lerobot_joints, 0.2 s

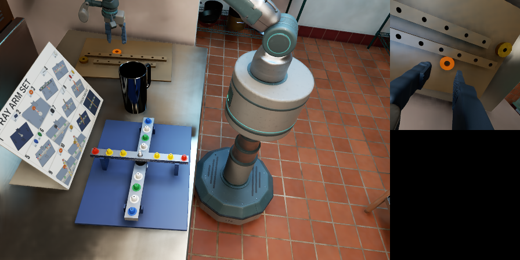R joints 8 57 64 -4 51 73, 760 -115 979, 12 -7 -99, 97 20 10, 50. Torso joints 280. Base. Camera 262 1022 1777, 3 -65 -76, -98 -15 10
{"j1.pos": 7.9, "j2.pos": 57.4, "j3.pos": 64.3, "j4.pos": -3.8, "j5.pos": 50.9, "j6.pos": 72.7, "grip.pos": 56, "t1.pos": 280.1, "forward.pos": 0.0, "left.pos": 0.0, "turn_left.pos": 0.0}

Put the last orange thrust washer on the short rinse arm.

{"j1.pos": 8.0, "j2.pos": 59.5, "j3.pos": 64.8, "j4.pos": -5.1, "j5.pos": 47.8, "j6.pos": 75.1, "grip.pos": 56, "t1.pos": 280.2, "forward.pos": 0.0, "left.pos": -0.1, "turn_left.pos": 0.0}
